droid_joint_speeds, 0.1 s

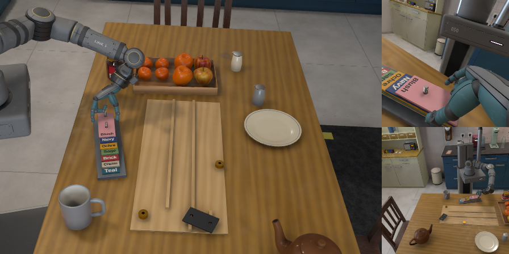R joints -55 95 -74 81 55 102 170, 398 -4 57, -6 -49 -87, -100 9 1, 44, tips 13 1 105, 13 78 106, 5 37 63. Torso joints 564. Base. Camera 308 -1205 1027, 23 73 -64, 96 -26 5

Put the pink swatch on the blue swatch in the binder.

[0.12, 0.09, -0.21, -0.15, -0.13, -0.01, -0.28, 0.45, 0.000, 0.000, 0.000, 0.000, 0.000, 0.000, 0.008, 0.000, -0.027, 0.016, 0.000, 0.000, 0.00]
